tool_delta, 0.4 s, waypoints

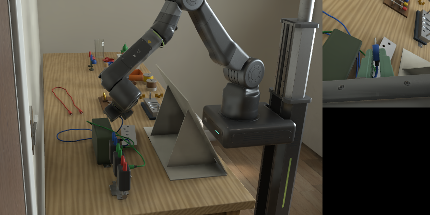R -133 565 1412, -19 59 78, 73 -44 52, 10. Base. Camera 692, 1 36 93, 100 -4 0

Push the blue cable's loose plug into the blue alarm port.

R447482426519521457490 B500500500
